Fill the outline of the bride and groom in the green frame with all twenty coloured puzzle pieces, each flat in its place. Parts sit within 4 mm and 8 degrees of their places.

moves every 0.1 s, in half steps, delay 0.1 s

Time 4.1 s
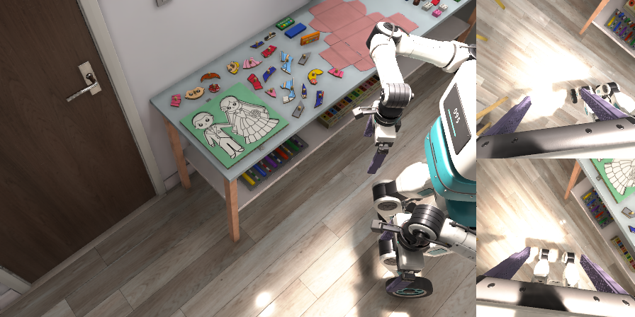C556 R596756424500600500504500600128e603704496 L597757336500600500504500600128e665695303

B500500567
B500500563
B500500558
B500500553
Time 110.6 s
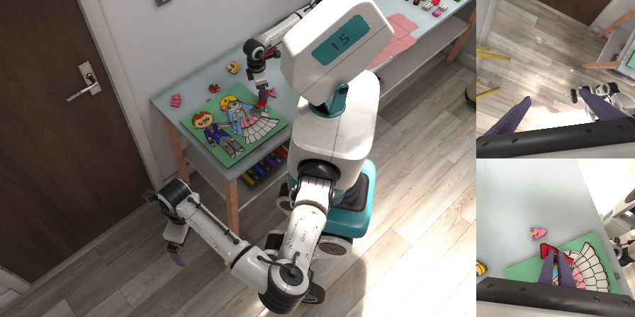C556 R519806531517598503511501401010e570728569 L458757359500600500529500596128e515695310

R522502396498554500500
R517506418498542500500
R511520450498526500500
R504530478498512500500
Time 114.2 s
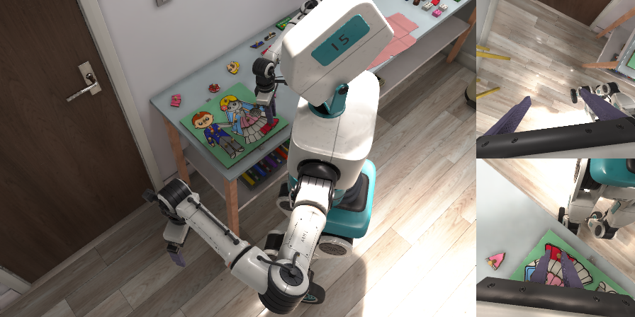C556 R527809509516598494468500405027e563731568 L458757359500600500529500596128e515695310

R560500589500490500500
R570500597500490500500
R574500599500490498500
R578500597502490498500
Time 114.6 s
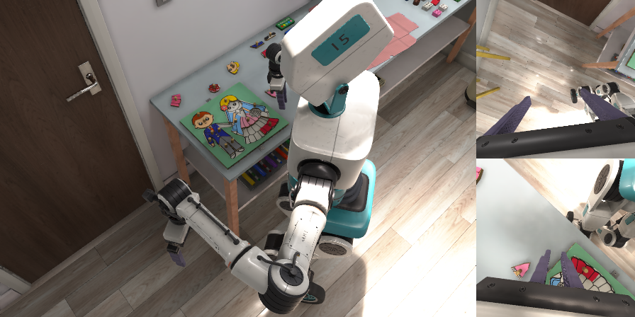C556 R540809528516599495475499403027e589728569 L458757359500600500529500596128e515695310

R580500595502490500500
R584500591502488500500e609482446
R589500588502488498500e599488440
R591502584500490498500
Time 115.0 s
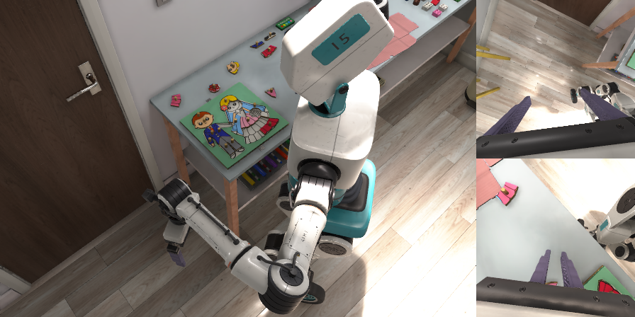C556 R561809551517599497484500401027e622722555 L458757359500600500529500596128e515695310

R595500580500490498500
R597498578502488500500e563482437
R601500574502488500500e555486439
R603500572500488500500e545486445
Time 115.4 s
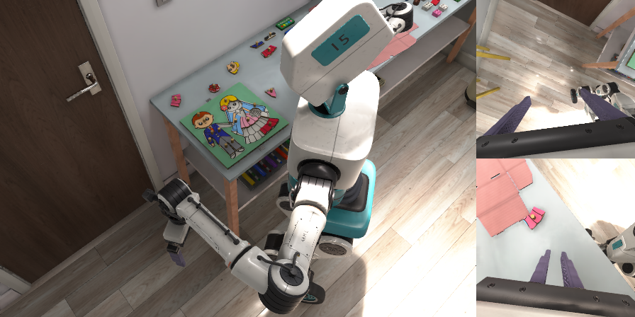C556 R582809568517599498491500400027e636718541 L458757359500600500529500596128e515695310

R597500566500490500500e533488455
R585500555502490498500e523492466
R563502539502492498500
R536508523
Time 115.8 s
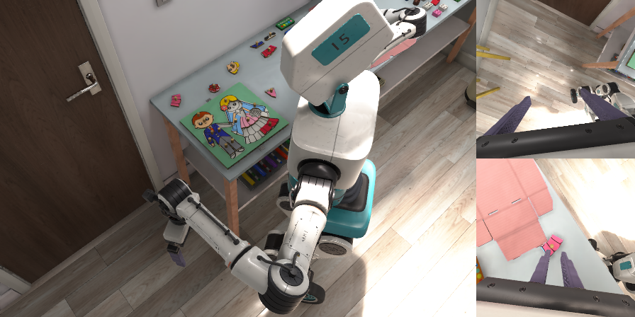C556 R601809580517599499498500400027e642716533 L458757359500600500529500596128e515695310

R516510510
R504508504
R500506500
hold
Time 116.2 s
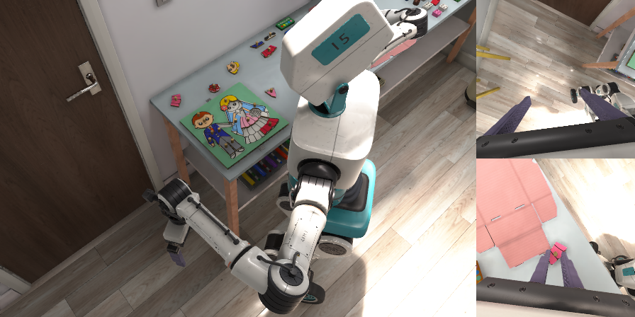C556 R603811581517598500498500400027e642716533 L458757359500600500529500596128e515695310

hold
hold
R498504500
R498512500
R500522500
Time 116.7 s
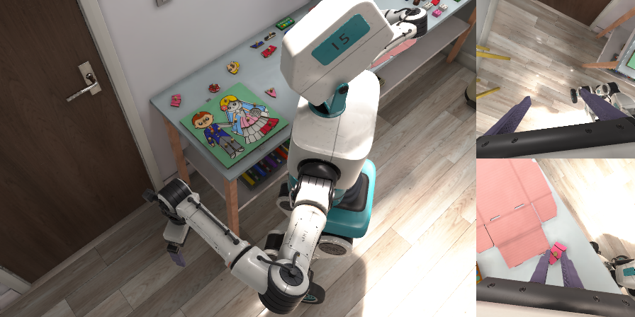C556 R602812581517598500498500400027e641716534 L458757359500600500529500596128e515695310

R500528500
R500524500
R500514500500500500473
R500506500
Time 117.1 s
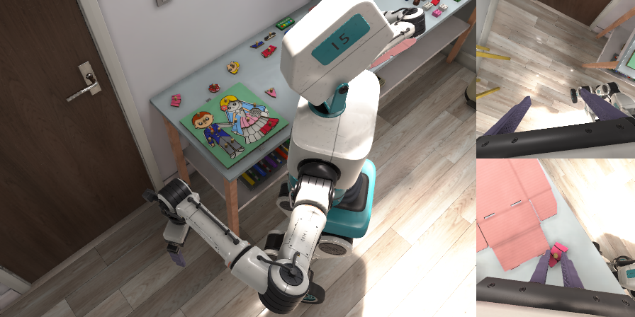C556 R603817581518598499498500400027e641717535 L458757359500600500529500596128e515695310

hold
hold
hold
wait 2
R500492500
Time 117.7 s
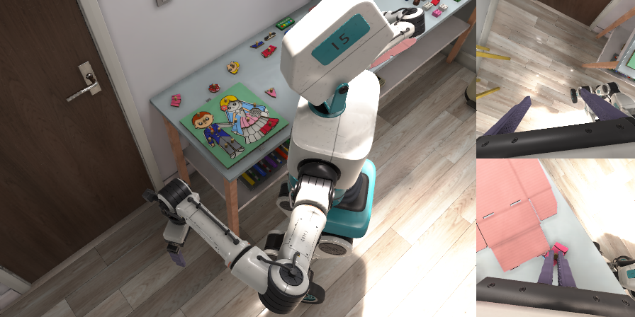C556 R603817581517598500498500400010e640717536 L458757359500600500529500596128e515695310

R500482500e504502494
R500466500e508494486
R498452500e506490488
R492456496500498500500
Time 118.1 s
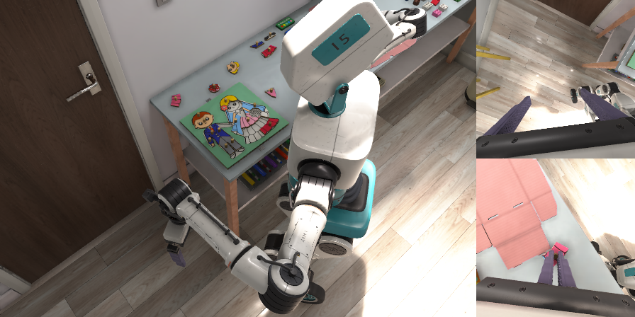C556 R602810581517598500498500400010e642716533 L458757359500600500529500596128e515695310

R480470490500494500500
R456486475500488498500
R427494461500480500500
R407500448500474500500e477508536
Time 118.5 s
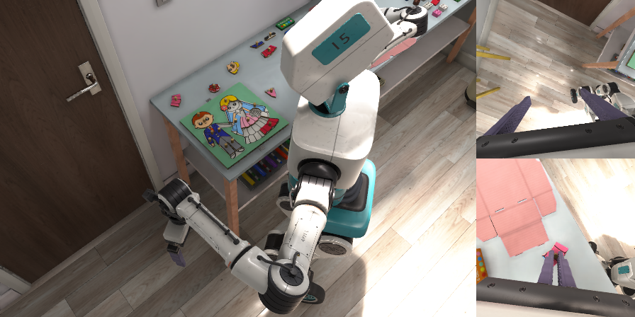C556 R595806577518598501505500400010e641715534 L458757359500600500529500596128e515694310

R397500440498472500500e465516549
R395500436498472500500e453516559
R395500434498472500500e441514567
R397502432500470502500e427518569
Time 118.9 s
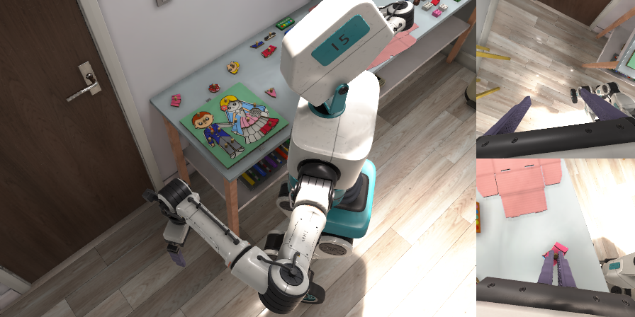C556 R570806562517598505529500404010e630718548 L458757359500600500529500596128e515695310

R397502430500470502500e413520571
R401500426498470500500e399526568
R403500424498470500500
R405500422498472502500
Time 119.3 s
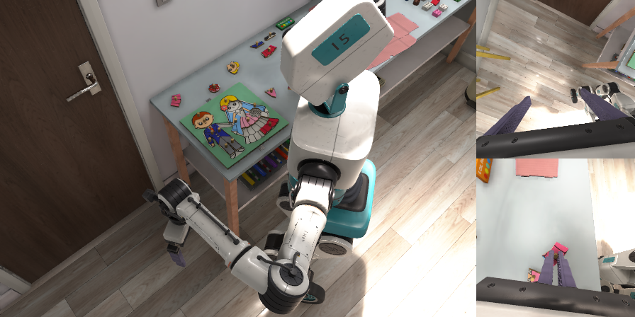C556 R548806546516598509550500413010e607724563 L458757359500600500529500596128e515695310

R407500420500472502500
R409500416500470500500
R411500412498470500500e346522511
R414500411498470500500
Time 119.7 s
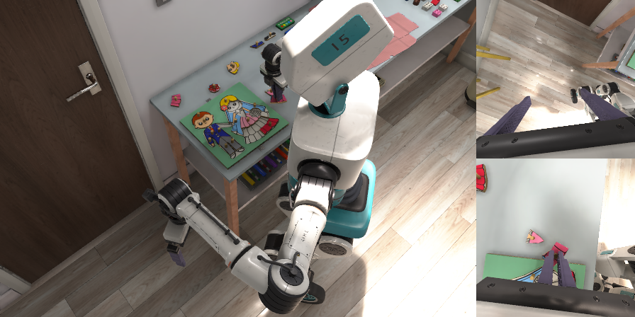C556 R529806528514598512568500426010e575730570 L458757359500600500529500596128e515695310

R414500411500470502500
R416502409498470502500
R422502411498472502500
R435502423498476502500
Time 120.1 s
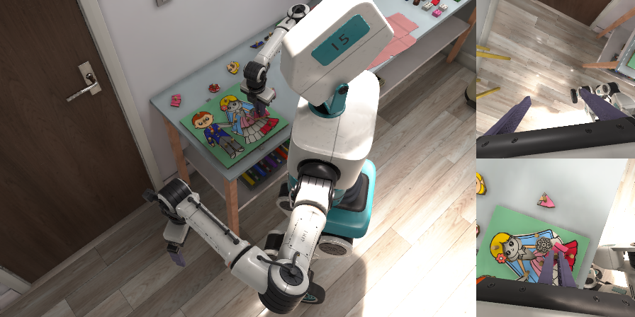C556 R510806509511598515582500443010e544734562 L458757359500600500529500596128e515695310

R451506441500482502500
R473520466500488502500
R488530486
R496526498
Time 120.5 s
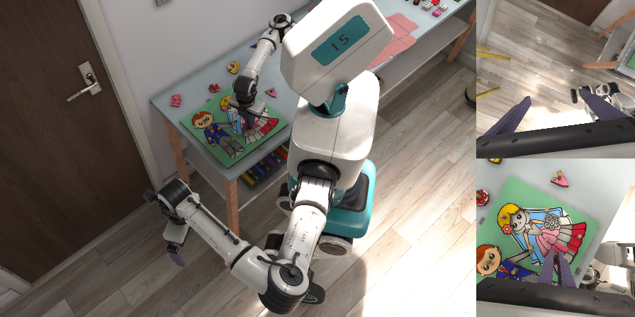C556 R503810500509598516587500451010e533737555 L458757359500600500529500596128e515695310

R498516500498500500500
R500508500
hold
hold
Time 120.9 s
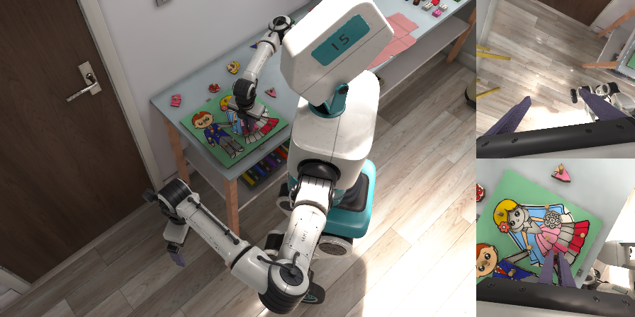C556 R503812500509599515587500451010e533738555 L458757359500600500529500596128e515695310

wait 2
R502502500
hold
R502506498
R500510498
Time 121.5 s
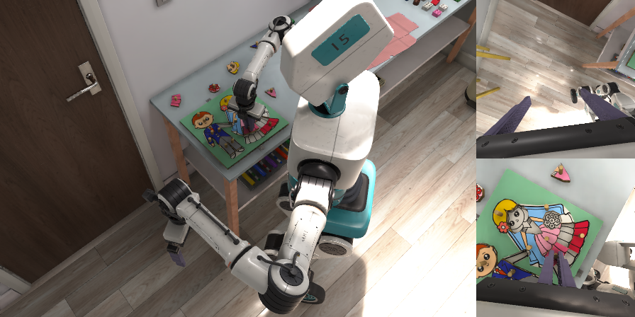C556 R503813500509599515587500451010e534738556 L458757359500600500529500596128e515695310

R500510500
R500510502
R500508500
R500506500e498498498
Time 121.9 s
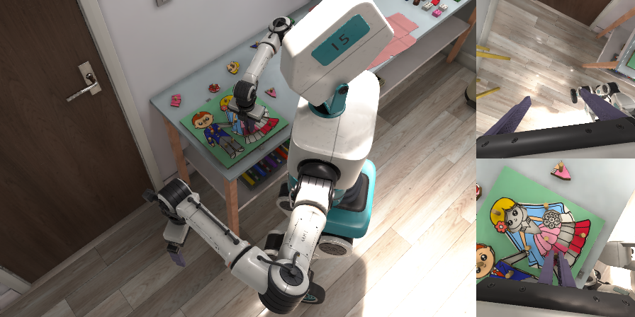C556 R503815500509598515587500451010e534739555 L458757359500600500529500596128e515695310

Re498492500
hold
hold
R500502500500500500517
hold
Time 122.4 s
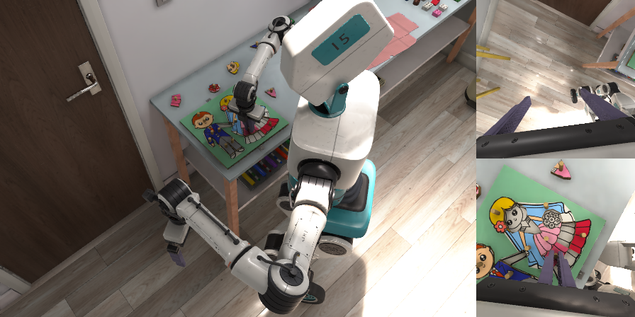C556 R503815500509598515587500451010e533739555 L458757359500600500529500596128e515695310

hold
hold
hold
R500494500
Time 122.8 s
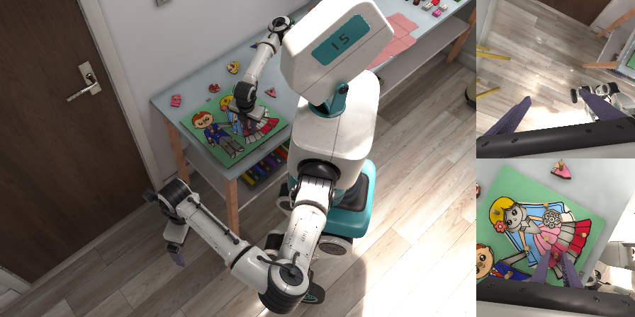C556 R503816500509598515587500451027e533739555 L458757359500600500529500596128e515695310

R500486500
R500474500
R500468502
R502474514
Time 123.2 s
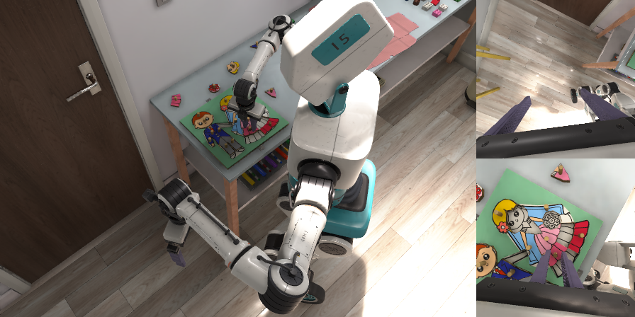C556 R503812500508598515587500451027e533737556 L458757359500600500529500596128e515695310

R507486532500496500500
R513496562498490502500
R518500590496488502500
R522500610496486502500
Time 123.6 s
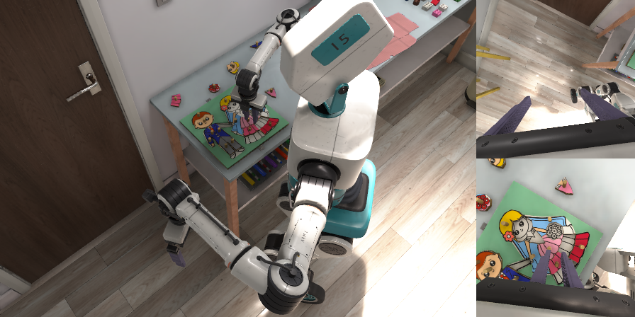C556 R505809510507599514589500455027e541735560 L458757359500600500529500596128e515695310

R526500616496484502500
R526500618496484502500
R526500620496484502500
R526502620496484500500
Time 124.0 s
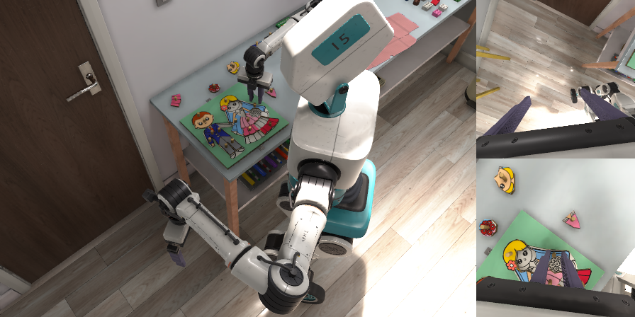C556 R512809539503599511594500467027e573730570 L458757359500600500529500596128e515695310

R526502620496482500500
R524500620496482502500
R524500620496484502500
R526500620496484500500
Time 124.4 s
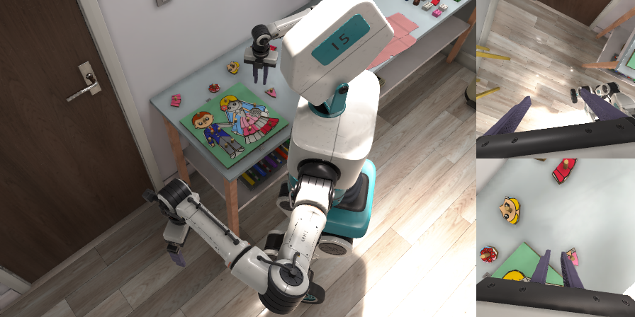C556 R517809565501600507598500479027e590727569 L458757359500600500529500596128e515695310

R526500620496482500500
R526500620498482502500
R526500618498484502500
R524500618496484500500
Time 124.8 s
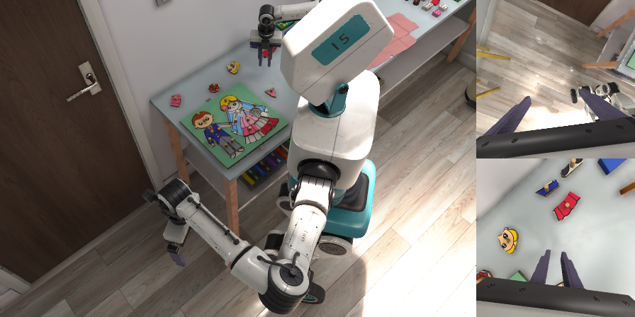C556 R523809592500600503600500491027e593726568 L458757359500600500529500596128e515695310

R522502616496482500500
R522502604498484500500
R519502584500488500500
R511504554500492500500
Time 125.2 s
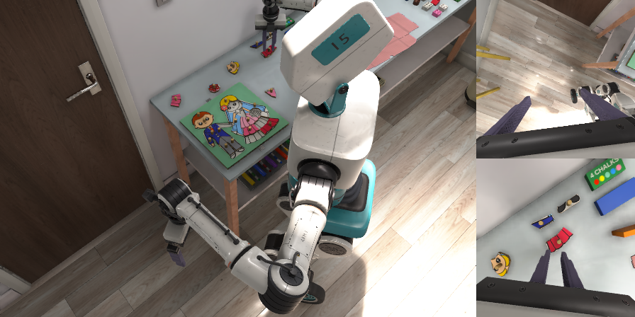C556 R528809612500600500600500501027e589727569 L458757359500600500529500596128e515695310

R504510526
R500510510
R500508502
hold
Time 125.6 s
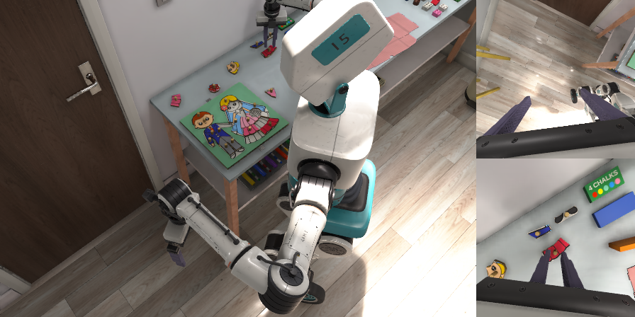C556 R529811618500600500600500503027e584729569 L458757359500600500529500596128e515695310

hold
hold
R498506500
R498512498
R500522498
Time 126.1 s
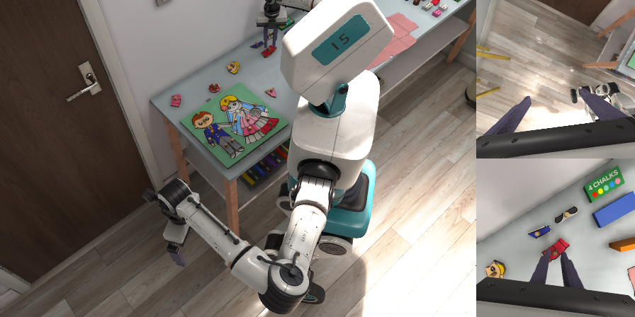C556 R529812618500600500600500503027e584729569 L458757359500600500529500596128e515695310

R500528500
R500524500
R500516500500500500473
hold
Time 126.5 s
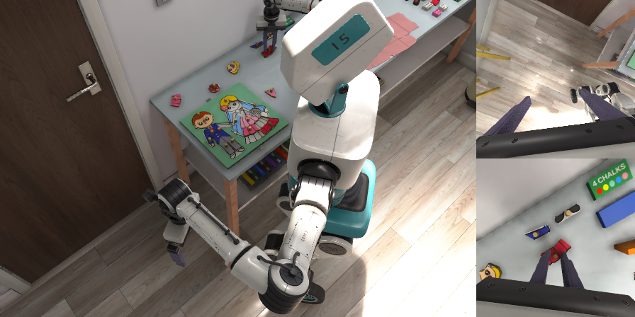C556 R529817618500600500600500503027e583730569 L458757359500600500529500596128e515695310

R500502500
hold
hold
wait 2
R500492500
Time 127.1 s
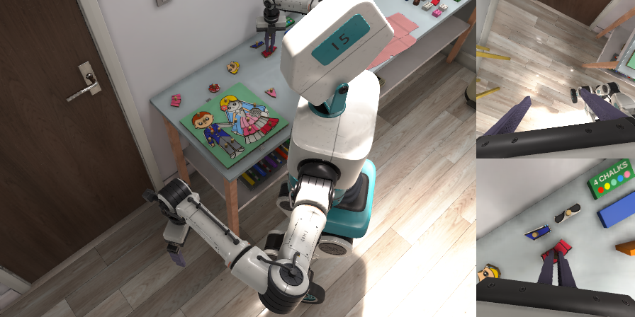C556 R529818618500600500600500503010e583730569 L458757359500600500529500596128e515695310

R500482500
R500464500
R500452498
R500456492
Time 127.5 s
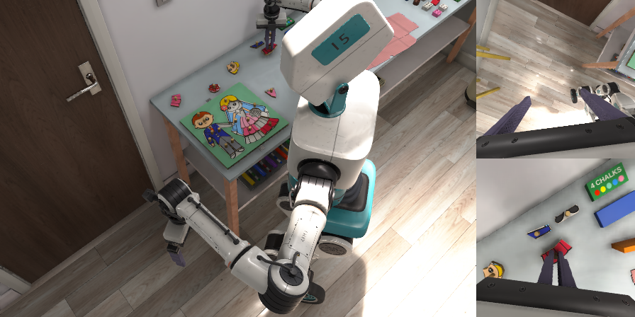C556 R529811617500600500600500503010e585729569 L458757359500600500529500596128e515695310

R496468478
R491484450500504498500
R485494422500508500500
R484500398498510500500
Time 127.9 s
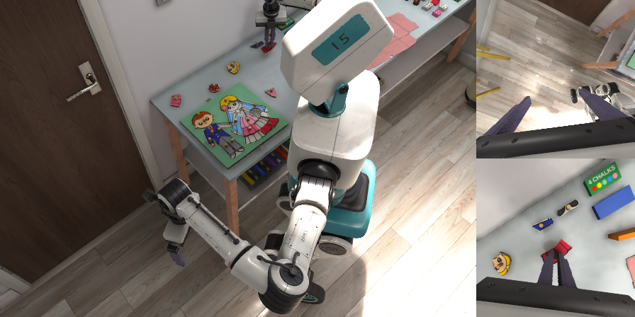C556 R527806610500600501600500501010e588727569 L458757359500600500529500596128e515695310

R482502384498510500500
R480502378498510500500
R480500378498510500500
R480500378496510500500
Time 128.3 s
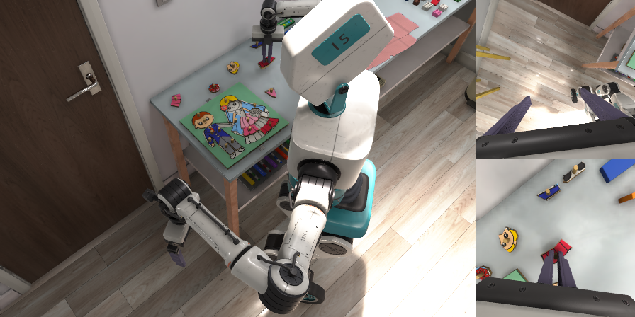C556 R523806581500600501600500493010e595725567 L458757359500600500529500596128e515695310

R478502376496510500500
R478502376498510500500
R480500378498510500500
R480500378498512500500
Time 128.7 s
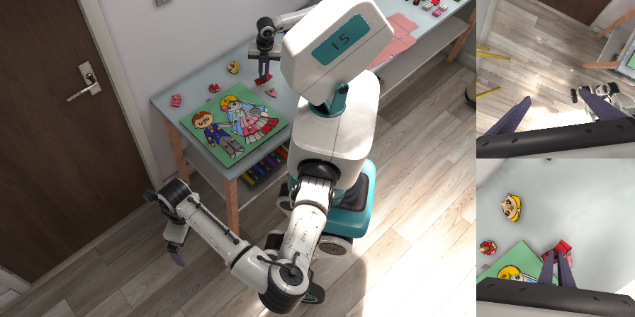C556 R519806558500600501599500487010e593726568 L458757359500600500529500596128e515695310

R480502378498512500500e440514509
R480502378498510500500
R478498380500510500500
R480500378498512500500
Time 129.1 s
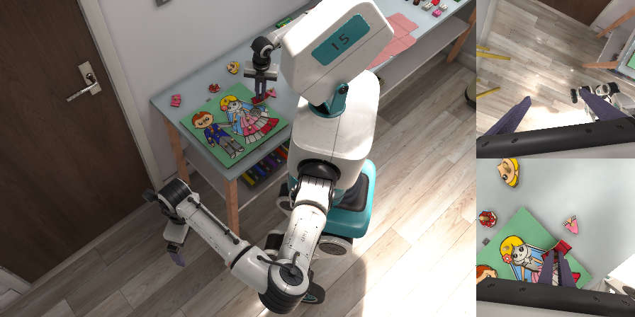C556 R514807528500600501597500478010e575731570 L458757359500600500529500596128e515695310

R480500380498512500500
R480500380498510500500
R480502386498510500500e385522464
R484504404498508500500
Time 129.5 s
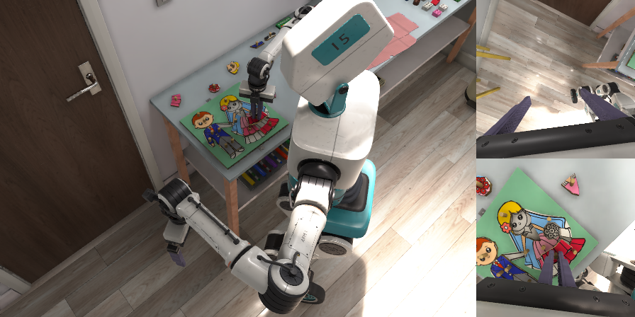C556 R509807502500600500595500470010e550737564 L458757359500600500529500596128e515695310

R487508428500506500500
R495520458500504500500
R498528482
R500526494
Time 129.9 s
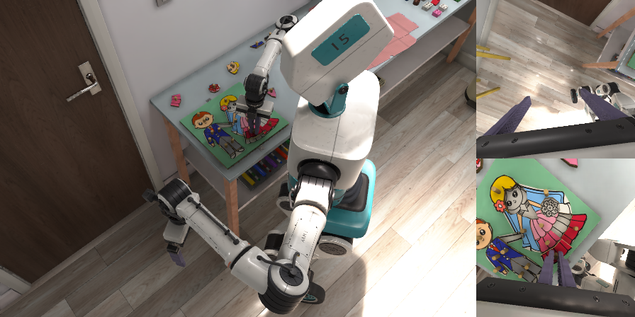C556 R508811491501600501594500467010e540741559 L458757359500600500529500596128e515695310

R500516500
R500508500
hold
hold
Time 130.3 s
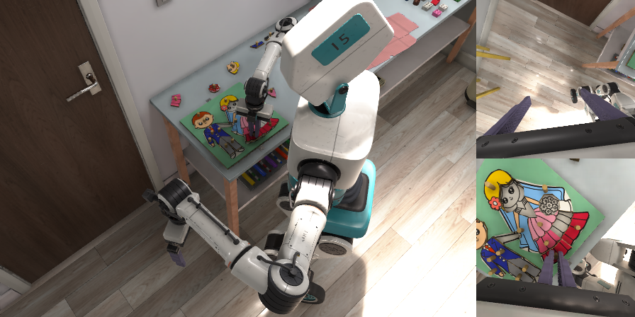C556 R508813491500600500594500467010e540742558 L458757359500600500529500596128e515695310

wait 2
R498500500
R498502500
R498506500
R500508500
R500510500
R500510500
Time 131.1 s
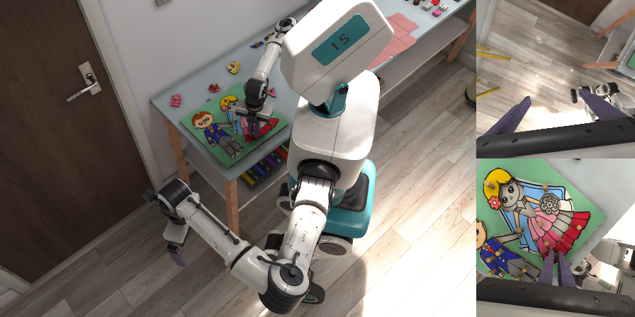C556 R507814491500600500594500467010e540743558 L458757359500600500529500596128e515695310

R500508500
R500506500
hold
R500502500
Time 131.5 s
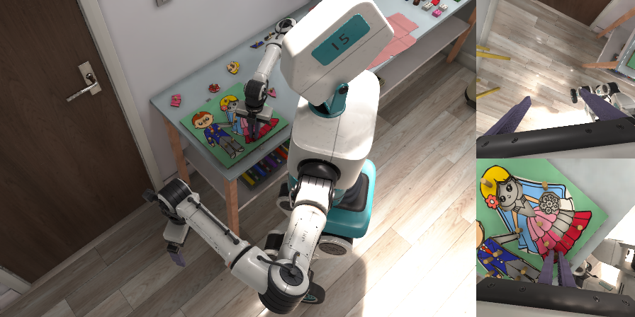C556 R507816491500600500594500467010e540744558 L458757359500600500529500596128e515695310

R500502500500502500500
hold
R500502500500500500500
R500502500500500500517
hold
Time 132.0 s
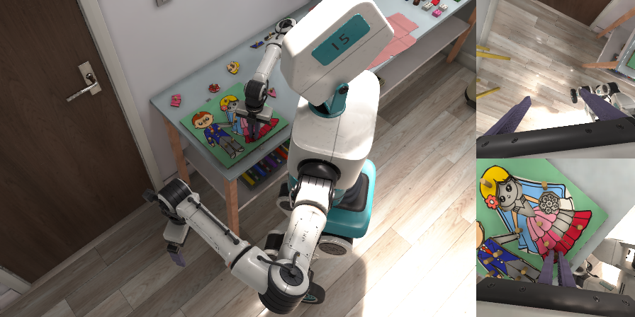C556 R507816491500600500594500467010e540744558 L458757359500600500529500596128e515695310

hold
hold
R500498500
R500494500
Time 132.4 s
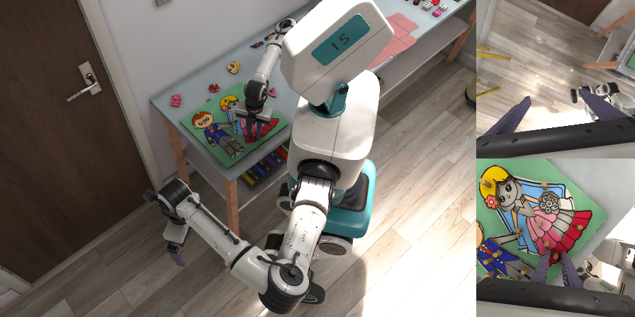C556 R507816491500600500594500466027e540744558 L458757359500600500529500596128e515695310

R500488500
R500476500
R500468504
R498474514
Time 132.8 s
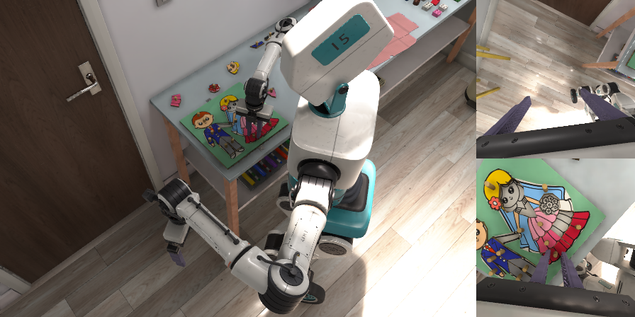C556 R507811491500600500594500466027e540742559 L458757359500600500529500596128e515695310

R494486528500498500500
R487494558
R483498586500498500500
R478500606500496500500
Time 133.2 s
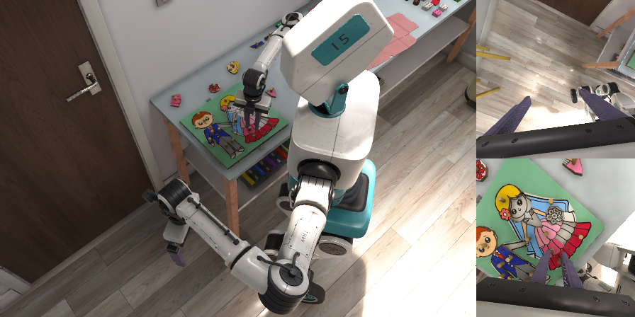C556 R505809503500600500595500468027e549738564 L458757359500600500529500596128e515695310

R476500614500496500500
R476500618500496500500
R476500618500496500500
R476500618500496500500
